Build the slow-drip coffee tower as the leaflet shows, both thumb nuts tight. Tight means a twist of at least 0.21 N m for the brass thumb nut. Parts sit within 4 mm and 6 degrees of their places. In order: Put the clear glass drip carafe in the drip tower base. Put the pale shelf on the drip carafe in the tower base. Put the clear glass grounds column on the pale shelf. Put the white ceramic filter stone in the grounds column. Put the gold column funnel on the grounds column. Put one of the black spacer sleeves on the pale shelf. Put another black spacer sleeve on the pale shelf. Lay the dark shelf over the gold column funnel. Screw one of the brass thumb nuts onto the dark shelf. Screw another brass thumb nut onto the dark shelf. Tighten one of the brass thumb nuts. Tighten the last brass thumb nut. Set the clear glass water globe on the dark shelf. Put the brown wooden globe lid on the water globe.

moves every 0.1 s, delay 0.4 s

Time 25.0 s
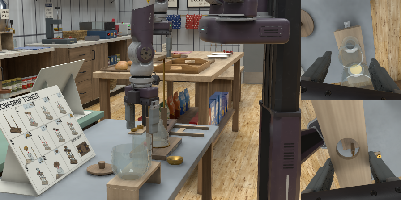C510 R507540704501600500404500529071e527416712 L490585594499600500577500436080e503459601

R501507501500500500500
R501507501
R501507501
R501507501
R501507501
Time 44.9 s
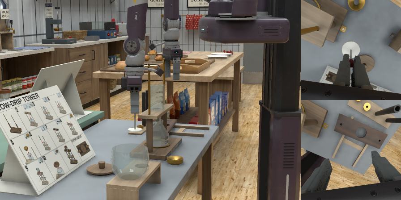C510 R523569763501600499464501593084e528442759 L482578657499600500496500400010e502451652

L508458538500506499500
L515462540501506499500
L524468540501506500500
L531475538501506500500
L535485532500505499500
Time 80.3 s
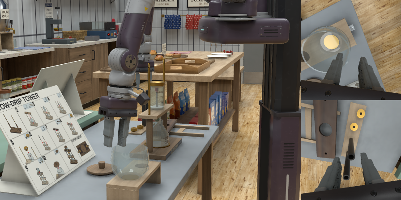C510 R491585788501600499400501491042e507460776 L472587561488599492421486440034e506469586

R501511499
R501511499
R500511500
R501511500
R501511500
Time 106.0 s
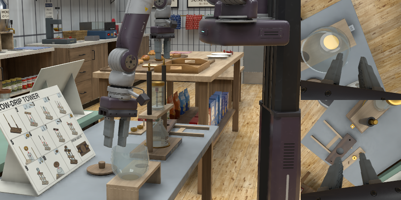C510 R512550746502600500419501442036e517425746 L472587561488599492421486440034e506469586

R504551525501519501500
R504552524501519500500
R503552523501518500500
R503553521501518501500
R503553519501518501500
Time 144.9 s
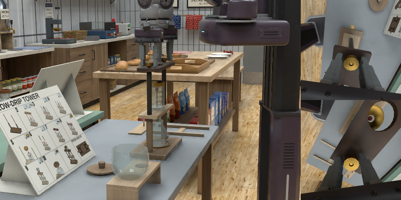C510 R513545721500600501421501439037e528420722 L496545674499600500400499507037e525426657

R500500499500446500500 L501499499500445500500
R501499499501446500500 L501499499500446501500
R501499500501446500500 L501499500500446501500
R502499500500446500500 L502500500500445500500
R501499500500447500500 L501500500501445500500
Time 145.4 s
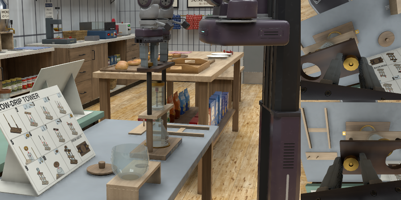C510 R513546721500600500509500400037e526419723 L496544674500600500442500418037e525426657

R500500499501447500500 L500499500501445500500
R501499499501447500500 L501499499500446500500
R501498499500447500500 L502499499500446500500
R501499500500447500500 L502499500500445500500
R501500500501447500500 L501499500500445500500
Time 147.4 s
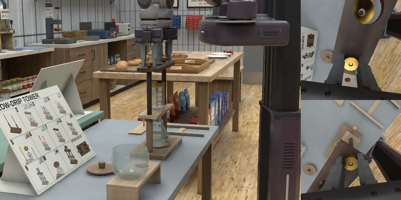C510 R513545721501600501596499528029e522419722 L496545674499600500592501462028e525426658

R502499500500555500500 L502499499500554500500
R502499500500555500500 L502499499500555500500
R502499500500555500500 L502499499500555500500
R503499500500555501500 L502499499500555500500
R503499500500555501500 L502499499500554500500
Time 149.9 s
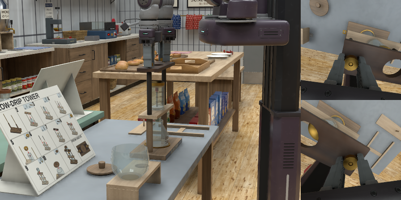C510 R513546721501600500458500591029e521419722 L496545674499600501525500597028e524426658

hold
R501499499500482500510 L502499499500476500510
R501499499500464500508 L502499499500454500509
R501499499500457500500 L502499499500445500500
R501499499500457500500 L501499500500445500500
R501499500500457500500 L500499500500445500500
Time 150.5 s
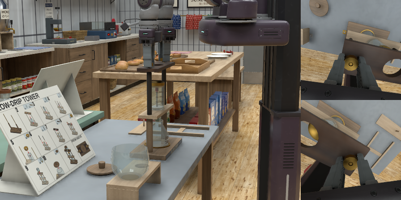C510 R513546721501600500450500586034e521419722 L496545674499600501512499599034e524426657

R501499500500457500500 L500500500500445500500
R501499500500457500500 L501500500500445500500
R501499499500457500500 L502499500500445500500
R501499499500457500500 L502499499500445500500
R501500499500457500500 L501499499500445500500
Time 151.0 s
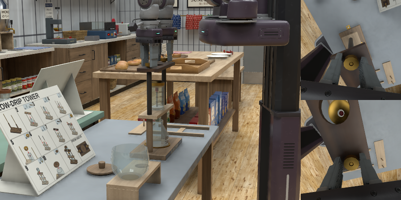C510 R513546721501600500403501523037e521419722 L496545674499600501422499562037e524426657

R501500500500457500500 L501499500500445500500
R501499500500457500500 L501499500500445500500
R502499500500457500500e495499499 L501499500500445500500e501500500
R502499499500458500500 L501499499500446500500
R501499499500460500500e509501500 L501500499500449500500e499500500
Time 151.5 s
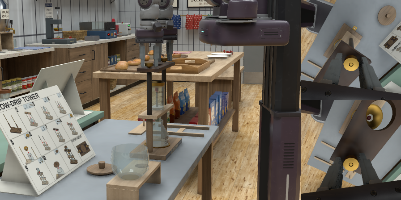C510 R513546721501600500416501445037e521419722 L496545674499600501406499466037e524426658

R501500499500463500500 L501500499500452500500
R502499500501463500500 L502499500500452500500
R501499500500460500500 L501498500501449500500
R501499500500458500500 L501500500501446500500
R500499499500457500500 L501500499500445500500
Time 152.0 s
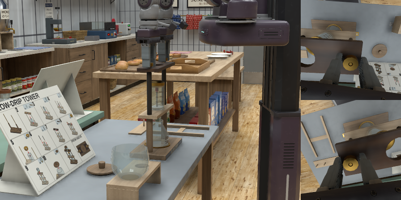C510 R513546721501600500478500402037e522419722 L496545674499600500475500403037e524426658

R500499499501457500500 L501499499500445500500
R502499500501457500500 L501499500500445500500
R502499500500457500500 L502499500500446500500
R501499500500457500500 L502499500500446500500
R501500500500458500500 L501499500500445501500
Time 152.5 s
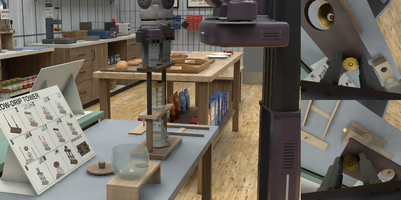C510 R513546721501600500554500416037e522419722 L496545674499600500568501426037e524426658

R500499499500458500500 L500500499500445501500
R501499499501458500500 L501500499500446500500
R501499499501457500485 L501499499500446500484
R501499500500482500500 L502499500500473500500
R502499500500522501500 L501499500500517500500
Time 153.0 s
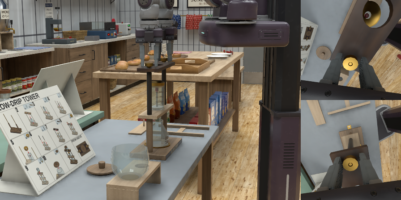C510 R513546721501600500598499481037e521419722 L496545674499600500598501519037e524426658

R502499500500548501500 L501499500500546500500
R502499500499555500492 L501499500500554500492
R502499500499556500500 L501499500500555500500
R502499500500555500500 L502499500501555500500
R502499500500555500500 L502499500500555500500
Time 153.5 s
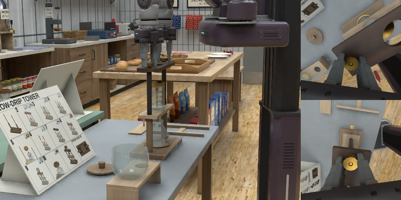C510 R513546721500600501598500482029e522419722 L496545674499600500595500531029e524426658

R502499500500555500500 L502499500500555500500
R502499499500554500500 L502499500500555500500
R502499499500554501500 L502499500500555500500
R502499499500554501500 L502499500500554500500
R502499499500554501500 L502499500500554500500
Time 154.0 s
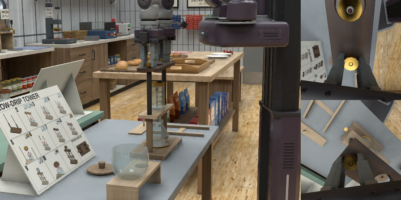C510 R513546721501600501535500406029e522419722 L496545674499600500576501435029e524426658

R502499499500554501500 L502499500500554500500
R502499499500555501500 L502499499500555500500
R502499499500555501500 L502499499500555500500
R502499499500554500500 L502499499500554500500
R502499499500554500500 L502499499500554500500
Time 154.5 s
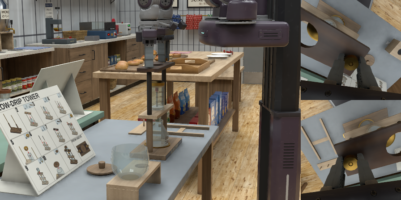C510 R513546721501600500439501421029e524419722 L496545674499600501486500401029e524426658

R502499499500554500500 L502499499499555500500
R502499499500554500500e497499499 L502499499499555500500
R502499499500554500500e498499499 L502499499500555500500
R502499499500554500500e499499499 L502499499500555500500
R502499499500554500500e500500500 L502499499500554500500
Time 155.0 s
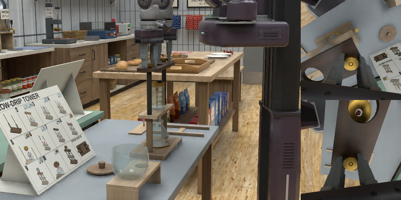C510 R513546721500600500401500511029e521419722 L496545674499600501408499461029e524426658

R502499499500543500500 L502499499500543500500
R502499499500527501500 L502499499500528500500
R501499499500516501500e501500500 L501499499500517500500
R502499499500513500500e499499500 L501499499500513500500
R501498499499513500500e499499500 L501499499500513500500
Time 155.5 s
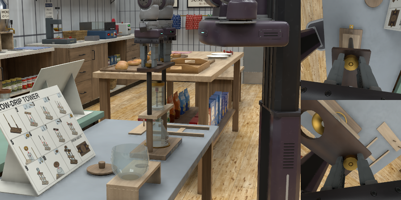C510 R513546721501600501452500587029e521419722 L496545674499600501415499552029e524426658

R502499499499513500500 L501499499500513500500
R502499499500513500500 L501499499500513500500
R502499499500513500500e494499500 L501499499500514500500
R501499499500522500500 L501499499500523500500
R501499499500539500500 L501499499500538500500
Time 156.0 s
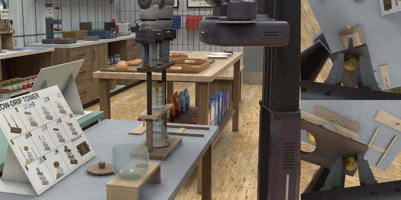C510 R513546721500600500477500597029e522419722 L496545674499600501433499574029e524426658

R501499499500550500500 L501499499500550500500
R501499499500554500500 L501499499500554500500
R501499499500542500500 L501499499500542500500
R502499499500520501500 L501499499500521500500
hold
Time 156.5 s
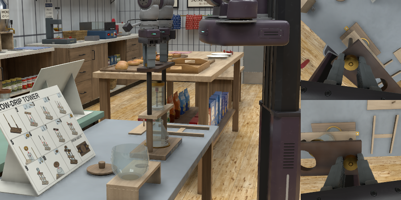C510 R513546721501600500534499594029e521419722 L496545674500600501484499599029e523426658

R502499500500500500500
hold
hold
hold
R502499500500477500510 L501499500500477501510
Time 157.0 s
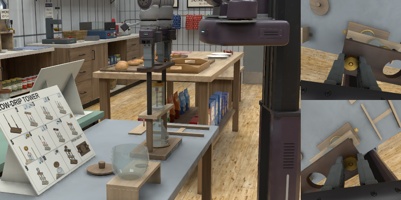C510 R513546721500600501567499574029e522419722 L496545674500600501523500597029e523426658

R502499500500455500509 L501499500500454501508
R501499499500447500500 L502499499500446500500
R501499499500447500500 L501499499500445500500
R501499499500447500500 L501499499500445500500
R501499500501447500500 L501499500500445500500
R501499500501447500500 L501499500500446500500
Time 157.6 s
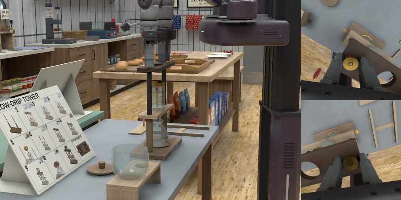C510 R513546721500600500522500598038e522419722 L496545674499600501470499596037e524426658

R501499499500448500500 L501499500500446500500
R501500499500448500500 L502499499500445500500
R501499500500448500500 L502499499500446500500
R501499500500447500500 L501500499500446500500
R501499500500448500500 L501500500500445500500
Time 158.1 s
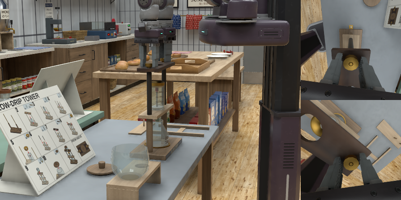C510 R513546721500600501430500571038e521419722 L496545674499600500403499525037e524426658

R501499500500450500500e494499499 L501499500500447500500e501500500
R501499499500451500500e502500500 L501499500500449500500e500500499
R501500499500451500500 L501499499501449500500
R502499500501449500500 L502500499500447500500
R502498500501448500500 L501498500500446500500
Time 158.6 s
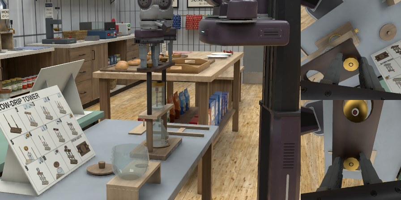C510 R513546721500600500402500482038e520419722 L496545674499600500427500431037e524426658

R501499499501448500500 L501499500500446500500
R500500499500448500500 L501499500500445500500
R500500500500448499500 L501500499500445500500
R501499500501448499500 L501500499500446501500
R501499499501447500500 L501499499500445501500
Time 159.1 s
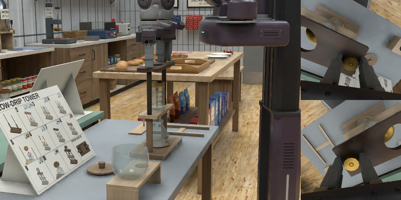C510 R513546721500600501458501409038e523419722 L496545674499600500516500401037e524426658

R502499499500447500500 L502499500500445500500
R502499500500448500500 L502499500501446500500
R501499500500448500500 L501499500500446500500
R501499500500448500500 L500499500500445500500
R501499499500448500500 L501500500500445501500
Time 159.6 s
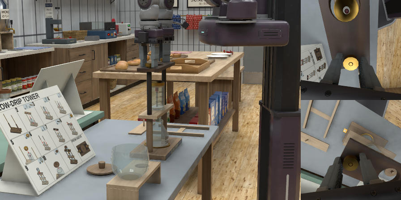C510 R513546721501600500553500415038e522419722 L497545674499600500593501463037e524426658

R501500499501451500484 L501500499500448501485
R501499500501484500500 L501499499500482500500
R501499500500526501500 L502499499500525500500
R502499500500550501500 L502499499500550500500
R502499500500556500500 L502499500500555500492
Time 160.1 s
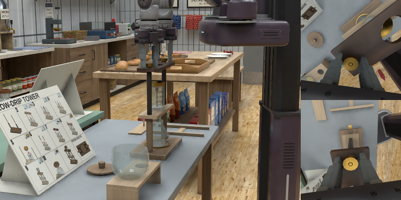C510 R513546721501600500600499496036e521419722 L496545674499600500581501558029e524426658

R502499500500556500492 L502499500500556500500
R502499500500556501500 L502499499500555500500
R502499500500555501500 L502499499500555500500
R502499500500555500500 L502499499500554500500
R502499499500555500500 L502499499500555500500
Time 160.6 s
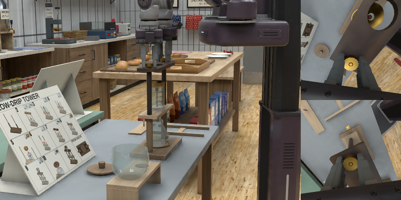C510 R513546721501600501569500428028e522419722 L496545674499600501599501486028e524426658

R502499499500555501500 L502499499500555500500
R502499499500555501500 L502499500500554500500
R502499499499554500500e498500501 L502499500500554500500
R502499499499554500500 L502499499500555500500
R502499499500555501500e500499500 L502499499500555500500
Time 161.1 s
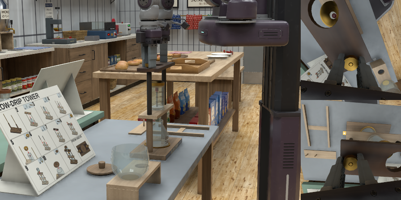C510 R513546721501600501475501403028e523419722 L496545674499600501540501408028e524426658

R502499499500555501500e510501500 L502499499500555500500e502501498
R502499499500554501500 L502499499500555500500
R502499499500554501500 L502499499500555500500
R502499499500554500500 L502499499500554500500
R502499499500555500500 L502499499500554500500
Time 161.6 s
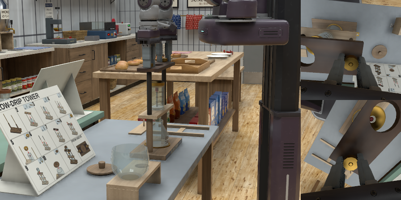C510 R513546721501600500404501471028e525420723 L496545674499600501443500418028e524426658

R502499499500554500500 L502499499500555500500
R502499499500554500500e495499498 L502499499500555500500
R501499499500553500500e497499499 L502499499500553500500
R501499499500539500500e497499499 L502499499500540500500
R501498499500522500500e500499500 L502499499500523500500
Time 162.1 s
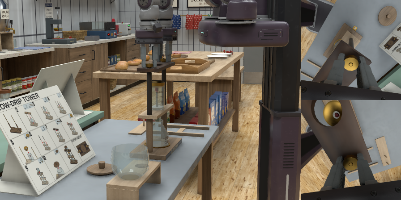C510 R513546721500600500425500566028e522419722 L496545674499600501400499505028e523426658

R501497498499512500500e501498500 L502499499500512500500
R501498499500510500500e496499500 L502499499500509500500
R501499499500509500500e495499500 L502499499500510500500
R501499499500509500500e497499500 L502499499500510500500
R501499499500510501500 L502499499500510500500
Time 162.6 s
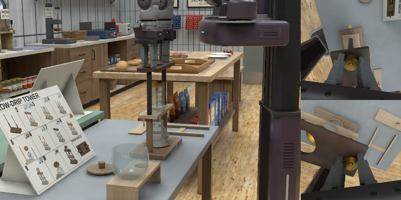C510 R513546721501600500477500597028e521419722 L496545674499600501422499562028e523426658

R501499499500510501500 L502499499500509500500
R501499499500510500500 L502499499500509500500
R501499499500510500500 L502499499500510500500
R501499499500512500500 L502499499500512500500
R501499499500526500500 L502499499500526500500
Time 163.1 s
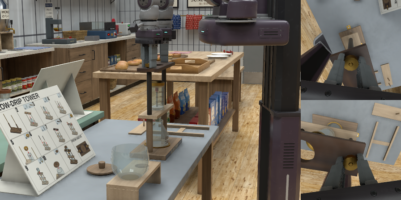C510 R513546721500600500496500600028e521419722 L496545674499600500435499576028e523426658

R501499499500543500500 L502499499500543500500
R501499499500552501500 L502499499500553500500
R501499500500552501500 L502499499500552500500
R501499500500534500500 L502499499500534500500
R501499500500513500500 L502499499500513500500
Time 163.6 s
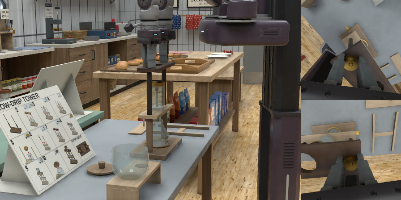C510 R513546721501600500538499593028e521419722 L496545674499600500472499596028e523426658

hold
L502499499500500500500
R501499500500497500510 L502499499500498500510
R501499500500480500509 L502499499500481500509
R502499499500460500500 L501499500500462500500
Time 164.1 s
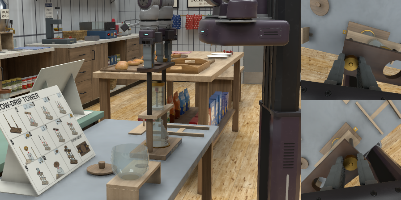C510 R513546721501600500579499562028e521419722 L496546674499600500523500597028e523426659

R502499499500450500500 L501499500500452500500
R502499500500448500500 L501499500500450500500
R501499500500449500500 L500499499500450500500
R501499499500449500500 L500499499500450500500
R501499499500449500500 L501499500500451501500
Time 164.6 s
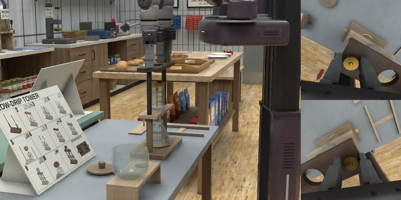C510 R513546721501600500540499591037e521419722 L497545674500600500477500597037e523426659

R501499500500449500500 L502499500500451501500
R501499500500449500500 L502499500500450500500
R501499499500449500500 L501499499500450500500
R501500499500449500500 L501500499500451500500
R501500500500449500500 L501500499500451500500
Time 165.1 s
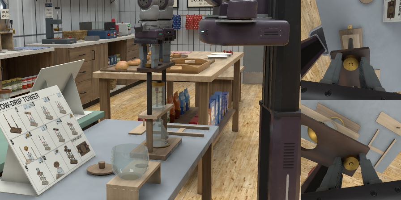C510 R513546721501600500448500585037e521419722 L496545674499600501409499540037e523425658

R501499500500450500500 L501499500500450500500
R501498500500450501500e497499499 L501499500500451500500e501500500
R501499499500455501500 L502499500501456500500
R501500499501461500500e510502500 L502499499501461500500e499500499
R502499500501461500500 L501499499500462500500
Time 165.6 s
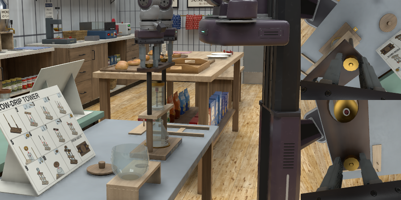C510 R513546721501600500400501506037e520419722 L496545674499600500413499451037e523426659

R502498500501457500500 L501499499500458500500
R501499500500452500500 L501499500500454500500
R500500500500450500500 L501500500500451500500
R501500499501449500500 L501499500500451500500
R501499499501449500500 L501499500500450500500
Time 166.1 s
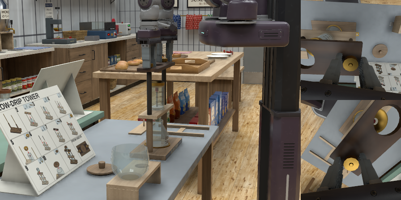C510 R513546721500600500427500432037e523419722 L496545674499600500473500404037e523425658

R502499499500449500500 L501499499500450500500
R501499500500449499500 L501499499500451501500
R501500500501449500500 L501500500500451501500
R501500500501450500500 L501500500501450500500
R501499499501450500500 L502499500501450500500
